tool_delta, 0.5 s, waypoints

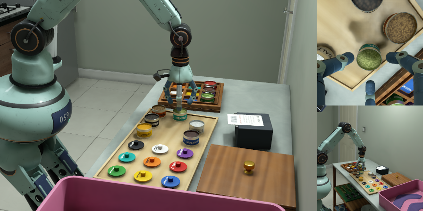R 78 608 1323, 1 100 0, 11 0 99, 61, tips 0 -39 146, 33 19 146, -33 20 146. Base. Camera 1484, 0 42 91, 100 0 0

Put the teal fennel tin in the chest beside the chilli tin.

R499500524500500500501t500500500i500500500m500500500
